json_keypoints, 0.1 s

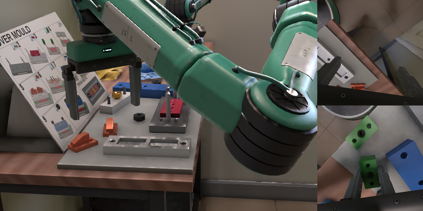R 475 -48 914, -1 1 -100, 30 95 1, 29. L 377 543 1025, 0 0 -100, 56 83 0, 110. Base. Camera -40 1187 1298, 41 -85 -34, -91 -42 -3
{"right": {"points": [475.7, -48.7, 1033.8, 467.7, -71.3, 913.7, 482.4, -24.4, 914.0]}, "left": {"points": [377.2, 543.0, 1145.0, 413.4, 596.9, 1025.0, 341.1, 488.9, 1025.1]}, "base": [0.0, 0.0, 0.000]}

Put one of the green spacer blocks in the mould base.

{"right": {"points": [474.8, -46.8, 1036.7, 468.4, -64.8, 916.6, 479.8, -27.2, 916.8]}, "left": {"points": [377.1, 543.1, 1145.0, 413.4, 596.9, 1025.0, 341.1, 488.9, 1025.1]}}
